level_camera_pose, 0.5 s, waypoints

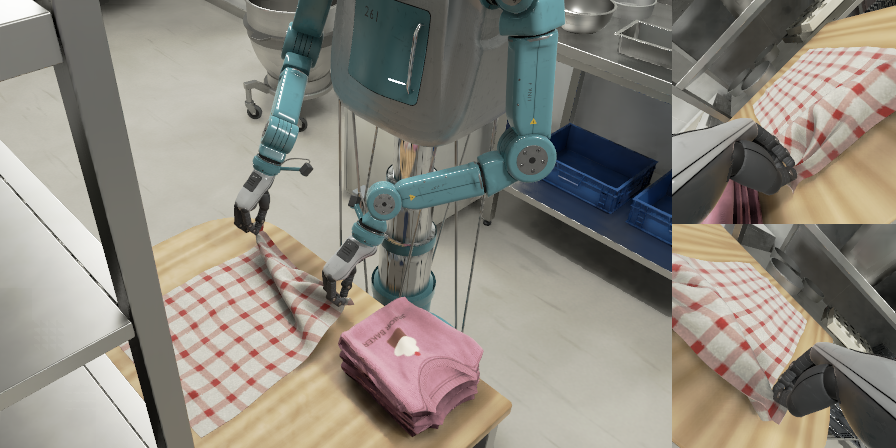R -179 987 1230, 5 100 5, -74 7 -67, 0, tips 15 47 122, 20 54 124, 4 55 124. L 15 988 1015, 5 100 4, 74 -6 67, 0, tips 16 -42 123, 21 -57 125, 4 -55 125. Base. Camera 1848, 0 62 78, 100 0 0
R455747558505600505426507433000t500500500i500500500m500500500 L504747504505600504574494567000t500500500i500500500m500500500 B500500500

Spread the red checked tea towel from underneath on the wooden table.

R457748559505600505426507433000t503517492i500487494m501493497 L505749505505600505574493567000t502479490i499516493m500507496
